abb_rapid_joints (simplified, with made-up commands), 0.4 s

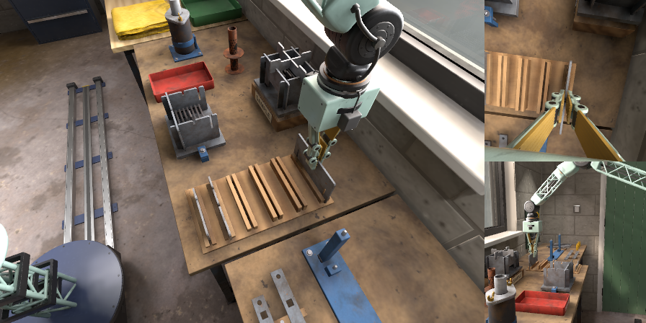R joints 8 62 72 0 46 -98, 984 -141 898, 0 0 -100, 100 -1 0, 4. Torso joints 244. Camera 679 -438 1429, 19 55 -81, 93 -37 -3
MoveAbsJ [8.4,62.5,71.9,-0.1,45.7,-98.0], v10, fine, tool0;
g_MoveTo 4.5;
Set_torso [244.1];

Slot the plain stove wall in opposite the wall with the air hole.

MoveAbsJ [8.3,59.6,72.2,-0.1,48.2,-98.0], v150, fine, tool0;
g_MoveTo 0.0;
